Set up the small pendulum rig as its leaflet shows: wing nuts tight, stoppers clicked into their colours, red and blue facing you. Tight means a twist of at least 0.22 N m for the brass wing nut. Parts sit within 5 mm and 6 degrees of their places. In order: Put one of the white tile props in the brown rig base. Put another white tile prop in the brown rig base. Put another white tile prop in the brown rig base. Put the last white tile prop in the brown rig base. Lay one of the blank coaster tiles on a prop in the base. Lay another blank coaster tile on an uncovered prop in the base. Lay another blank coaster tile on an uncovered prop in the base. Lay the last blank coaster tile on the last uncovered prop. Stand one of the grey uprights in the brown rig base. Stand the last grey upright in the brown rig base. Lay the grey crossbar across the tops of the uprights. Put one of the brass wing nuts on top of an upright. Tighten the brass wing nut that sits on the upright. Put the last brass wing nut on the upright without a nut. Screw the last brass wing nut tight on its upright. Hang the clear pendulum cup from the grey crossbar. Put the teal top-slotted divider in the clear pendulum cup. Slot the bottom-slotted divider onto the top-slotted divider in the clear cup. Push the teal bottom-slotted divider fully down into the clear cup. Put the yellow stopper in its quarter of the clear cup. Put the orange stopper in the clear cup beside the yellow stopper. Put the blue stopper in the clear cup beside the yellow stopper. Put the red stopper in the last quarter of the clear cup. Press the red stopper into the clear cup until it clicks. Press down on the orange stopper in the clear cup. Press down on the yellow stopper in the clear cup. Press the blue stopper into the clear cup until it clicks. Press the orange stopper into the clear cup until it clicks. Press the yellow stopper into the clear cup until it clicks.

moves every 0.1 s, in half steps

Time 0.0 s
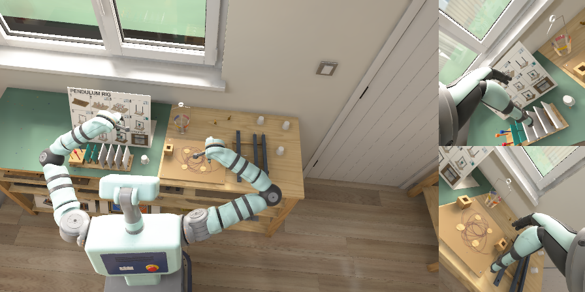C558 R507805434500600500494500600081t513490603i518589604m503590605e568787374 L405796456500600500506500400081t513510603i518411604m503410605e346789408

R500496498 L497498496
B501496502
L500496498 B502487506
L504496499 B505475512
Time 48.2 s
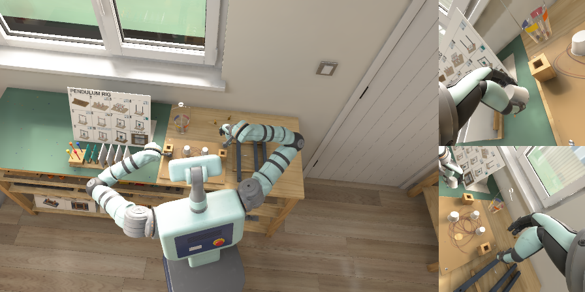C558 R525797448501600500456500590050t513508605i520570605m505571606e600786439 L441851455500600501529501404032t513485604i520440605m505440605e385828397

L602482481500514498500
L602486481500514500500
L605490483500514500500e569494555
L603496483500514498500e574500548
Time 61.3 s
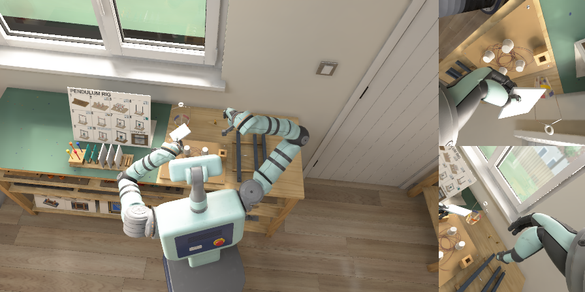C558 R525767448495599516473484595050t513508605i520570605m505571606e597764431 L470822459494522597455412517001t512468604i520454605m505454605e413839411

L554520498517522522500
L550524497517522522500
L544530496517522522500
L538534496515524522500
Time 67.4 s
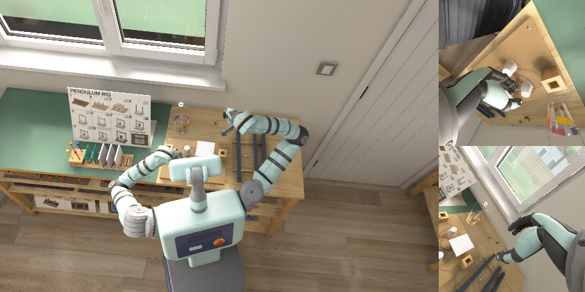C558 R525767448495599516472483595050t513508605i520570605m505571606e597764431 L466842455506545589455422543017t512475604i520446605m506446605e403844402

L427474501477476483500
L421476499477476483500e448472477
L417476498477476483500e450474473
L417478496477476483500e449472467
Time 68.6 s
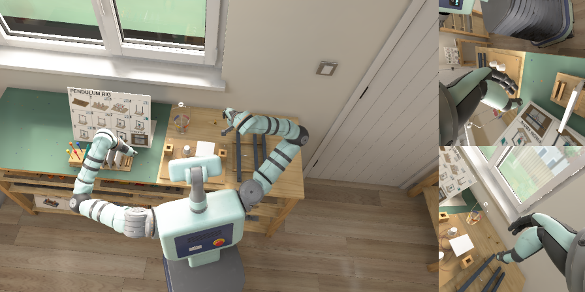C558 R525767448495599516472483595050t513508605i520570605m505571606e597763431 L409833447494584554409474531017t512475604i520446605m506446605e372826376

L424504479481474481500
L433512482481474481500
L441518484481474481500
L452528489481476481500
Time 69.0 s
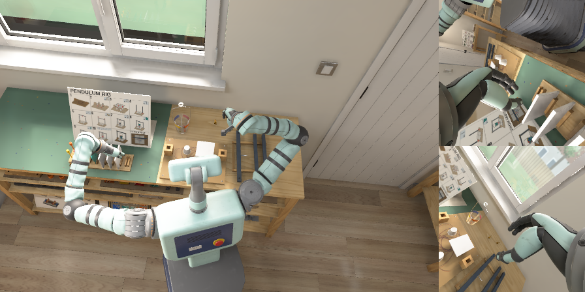C558 R524767448495599516472483595050t513508605i520570605m505571606e597764431 L394837443499592540401493514017t512475604i520446605m506446605e368824367

L465532493483476482500
L481520497490484489500
L496506499
hold
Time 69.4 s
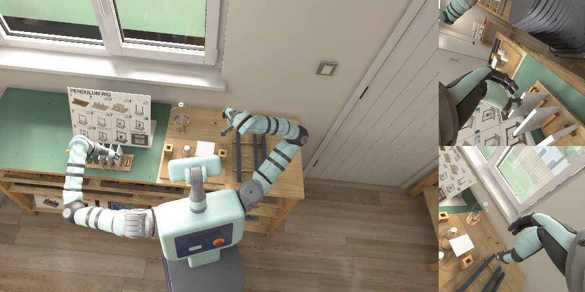C558 R524767448496599516472484595050t513508605i520570605m505571606e597764431 L390842443502594534400500505017t512475604i520446605m506446605e368826365

hold
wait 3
R502498498
L504496499
hold
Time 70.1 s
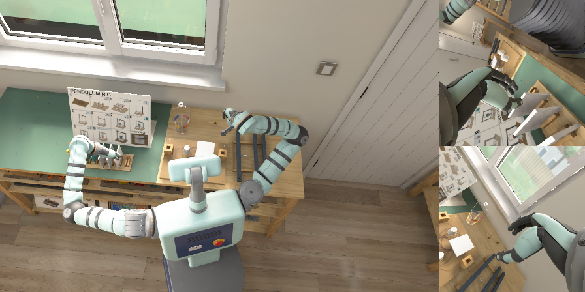C558 R524767448496599516472484595050t513508605i520570605m505571606e597764431 L391842443502594534400500505017t512475604i520446605m506446605e368826365

hold
hold
L505512503
L507526509500502498500
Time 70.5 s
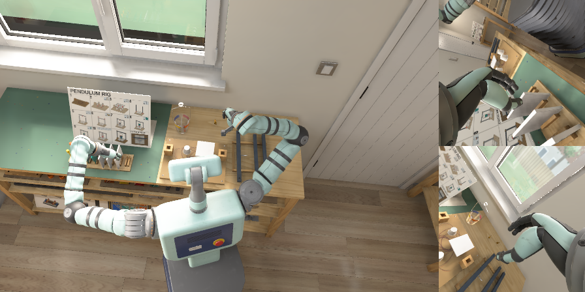C558 R525767448496599516472483595050t513508605i520570605m505571606e597764431 L391844444502594534400500506017t512475604i520446605m506446605e369827365

L505526509
L503524510
L503524508
L503522506
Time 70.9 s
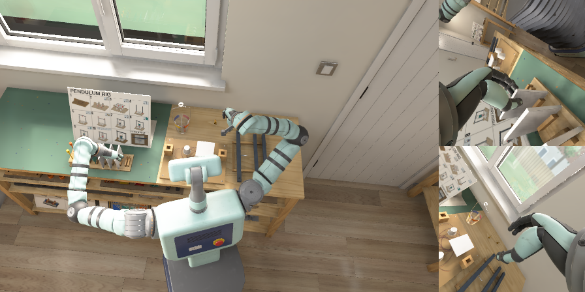C558 R524767448496599516472484595050t513508605i520570605m505571606e597764431 L392850446503594534400501506017t512475604i520446605m506446605e371831367

L500512502
hold
hold
Lt500498500i500502500m500503500
Lt500496500i500504500m500505500
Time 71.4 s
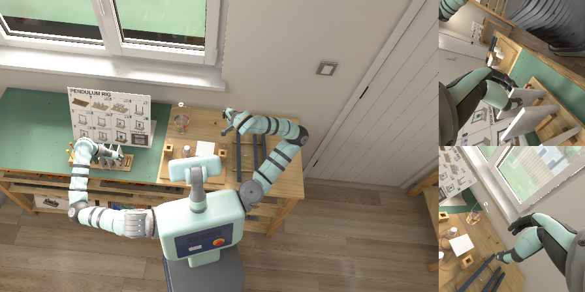C558 R525767448496599516472483595050t513508605i520570605m505571606e597764431 L392851446503594534400501506016t512475604i520446605m506447605e371832367

Lm500505500
Lt500496500i500504500m500505500
Lt500496500i500504500m500505500
Li500504500m500505500
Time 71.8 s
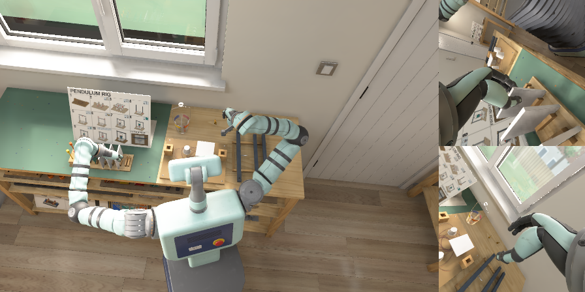C558 R525767448496599516472484595050t513508605i520570605m505571606e597764431 L392851446503594534400501506006t512470604i520451605m506453606e371832367

Li500505500
Lt500501500i500505500m500500499
Lt500499500m499502499
Lt501494498i499501499m499504498
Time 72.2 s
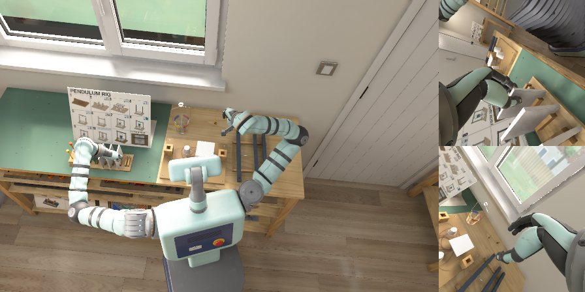C558 R525767448496599516472484595050t513508605i520570605m505571606e597764431 L392851446503594534400501506004t512472605i521455606m506455605e371832367

Lt501489497i499502499m499506498
Lt502486495i499503498
Lt501488496m500506497
Li499504498
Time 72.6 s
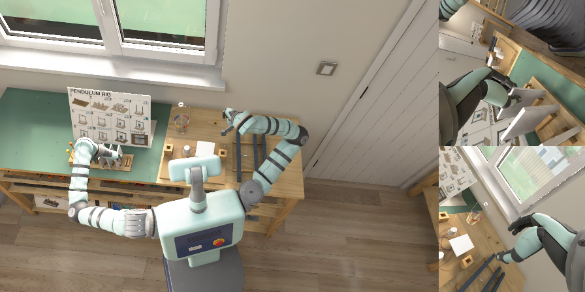C558 R524767448496599516472484595050t513508605i520570605m505571606e597764431 L392851446503594534400501506001t513469604i520455605m505455605e371832367

hold
hold
L502474500
L502452500502500502500
L506448499507506507500e498480512
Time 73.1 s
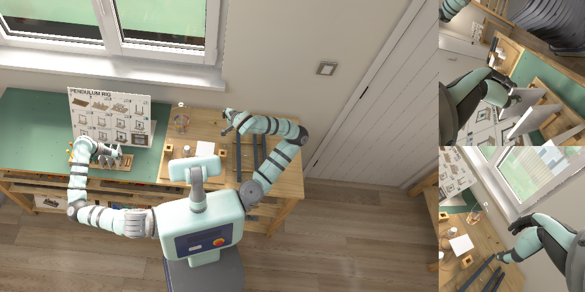C558 R524767448496599516472484595050t513508605i520570605m505571606e597764431 L392846447502594534400500506001t513469604i520455605m506455605e370829368

L512452502512512510500
L521464507516518516500
L528476510521520519500
L534486513523522519500
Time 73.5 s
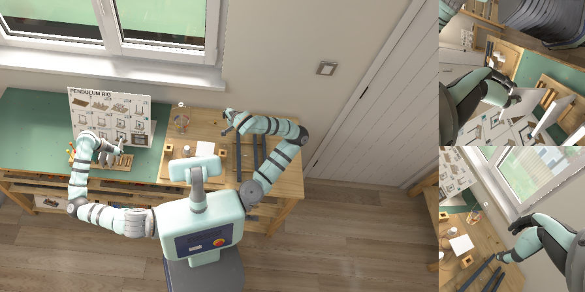C558 R525767448496599516472484595050t513508605i520570605m505571606e597763431 L396839449497589545402487518001t513469604i520455605m506455605e371827371

L539488515523522519500
L542492514521522521500
L549496515521522521500
L555498516523524519500
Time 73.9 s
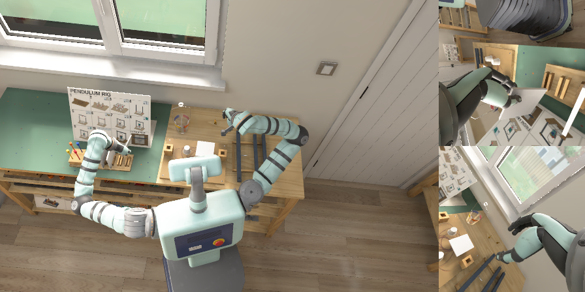C558 R525767448496599516473484595050t513508605i520570605m505571606e597763431 L405838453492579560410468530001t513469604i520455605m506455605e374830376

L557498516523524519500e529532532
L561500515523522519500
L565502515523522519500
L567502514523522519500
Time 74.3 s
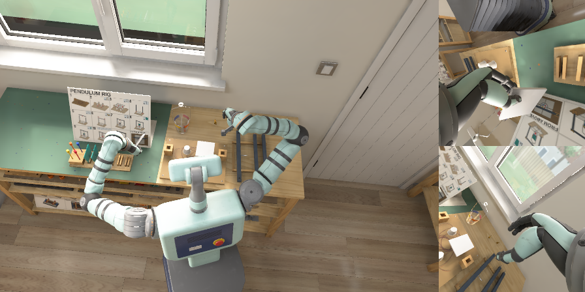C558 R525767448496599516473484595050t513508605i520570605m505571606e597763431 L418838458493567574422450538001t513469604i520455605m506455605e380836382

L568502512523522519500
L570504510523522519500e543534530
L570504510523524519500
L570504510523524517500
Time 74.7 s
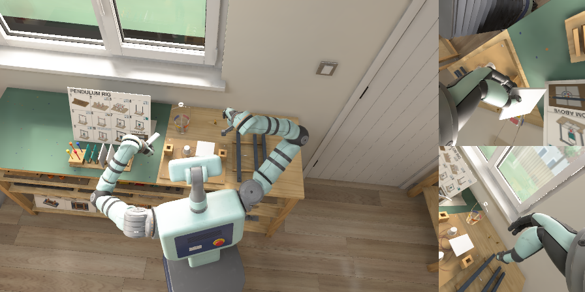C558 R525767448496599516473484595050t513508605i520570605m505571606e597763431 L433839461498552585438432540001t513469604i520455605m506455605e388843389

L570502506525522517500
L567502504525522519500e549532519
L567504502523522519500e551532517
L565506501523522519500e548532511
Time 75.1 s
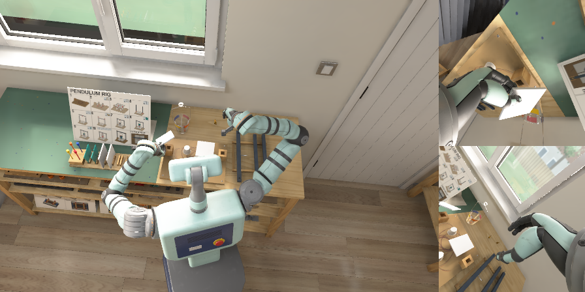C558 R525767448496599516473484595050t513508605i520570605m505571606e597763431 L449840463507536593456418536001t513469604i520455605m506455605e398849393

L561506501525522519500m499507497
L555508500525522519500
L550510497525522519500
L544514496525522519500
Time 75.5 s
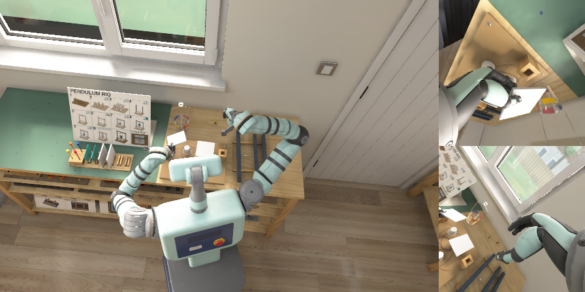C558 R525767448495599516473484595050t513508605i520570605m505571606e597763431 L462842464519521596474407526001t513469604i520455605m506456606e406855394

L538520496525520517500
L530526498525520517500
L522534499525522519500
L512544500525522519500
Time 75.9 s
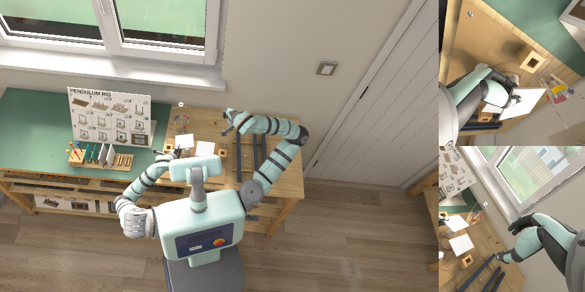C558 R525767448495599516473484595050t513508605i520570605m505571606e597764431 L470848464533507594491401510001t513469604i520455605m506456606e408860388

L504548501523520517500
L498530498514512510500e488512471
Le498506488
L500498498502500500500
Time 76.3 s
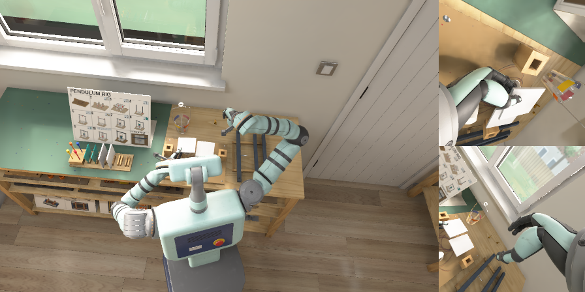C558 R525767448495599516473484595050t513508605i520570605m505571606e597764431 L471855464541500591500400500001t513469604i520455605m506456606e406863382

hold
hold
hold
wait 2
L498498498
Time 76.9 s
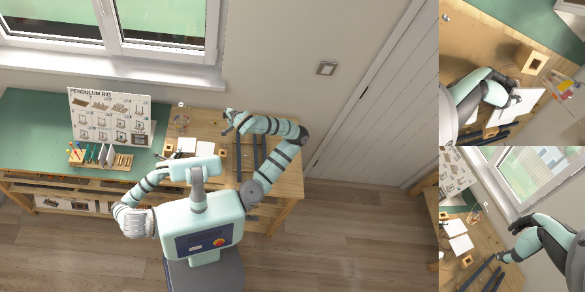C558 R525767448495599516472484595050t513508605i520570605m505571606e597764431 L471855465541499591499400500001t513469604i520455605m506456606e406863382

L496498499t500489497i499503499m499508496
hold
hold
hold
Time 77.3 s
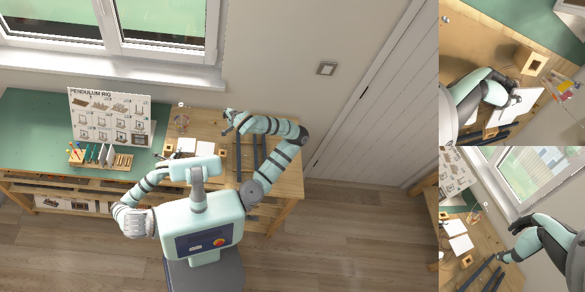C558 R525767448495599516472484595050t513508605i520570605m505571606e597764431 L470855465541499591499400500002t513470605i520454605m506456605e405863382

L500504498505502503500
L500512498507506507500
L500516498509506505500
L500516498508504503500
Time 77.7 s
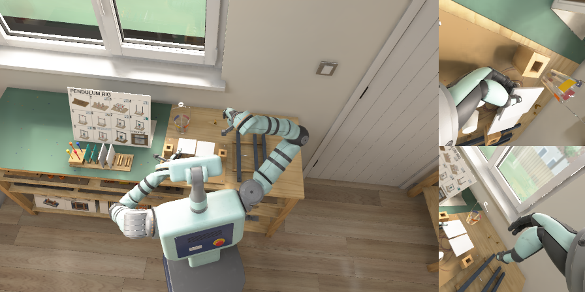C558 R525767448495599516472484595050t513508605i520570605m505571606e597764431 L470858465544496590503400495002t513470605i520454605m506456605e404863380

L500514498505502503500
L500512498
hold
Lt500491497i500502499m499505497
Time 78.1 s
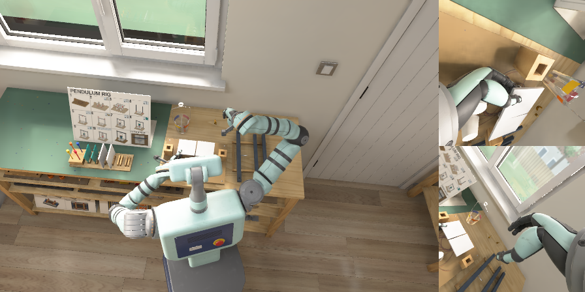C558 R525767448495599516473484595050t513508605i520570605m505571606e597764431 L470860465545496589504400493002t513470605i520454605m506456605e404864378

L500496498498500500500t500497499i500501500m500502499
Lt500501500i500499500m500499500
L500496498498500502500t500501500i500499500m500499500
L500496498496500503500t500502500i500498500m500498500
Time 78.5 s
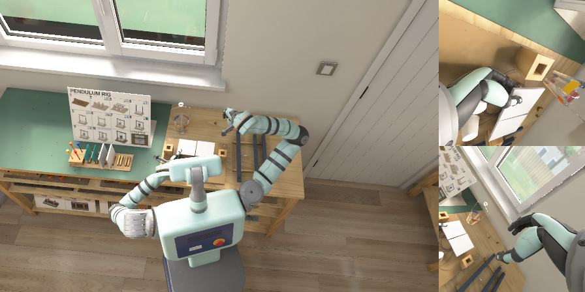C558 R525767448495599516472484595050t513508605i520570605m505571606e597764431 L470860465545498589505400495005t513471605i520453605m506454606e404863379

L500496498496500503500t500502500i500497500m500498500
L500496498496500501500t500505500i500494500m500493500
L500496498492500503500t500503500m500492500
L500496498491500505500
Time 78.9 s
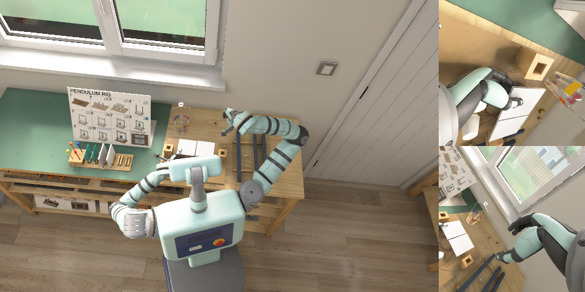C558 R525767448495599516473483595050t513508605i520570605m505571606e597764431 L470860465545503589507400500014t513475605i520448605m506450605e404862381

L499498496489498506500m499495500
L499498496491498505500i500499500m499495500
L500498498494500503500m499495500
Lm499495501
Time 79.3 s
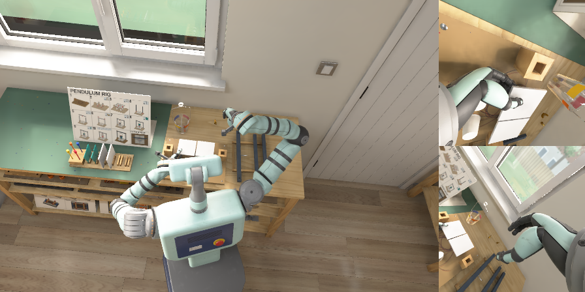C558 R525767448495599516472484595050t513508605i520570605m505571606e597764431 L470860465544510589510401506015t513475605i520447605m505449604e404861385

Lm500494501
hold
L497500492m500494501
L489498477e493508481
L480496460m500493501e485510470
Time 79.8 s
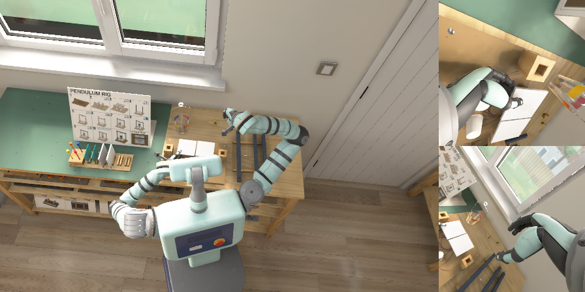C558 R525767448495599516472484595050t513508605i520570605m505571606e597764431 L469860462544510589510401506016t513475605i520446605m505446605e404861383

L477490457495494497500m500494501e486506474
L481484464489490492500m500495501
L485478478484486486500m500500501
L484474488479480483500m500504500
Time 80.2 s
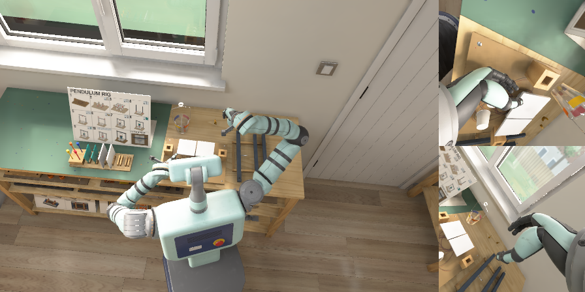C558 R525767448495599516472483595050t513508605i520570605m505571606e597764431 L465857456537516592502401516019t513475605i520446605m505442606e402862380

L481474495477478483500
L475476498477478483500m500503499
L469478498479478483500e494486517
L465480499477478483500e490482514
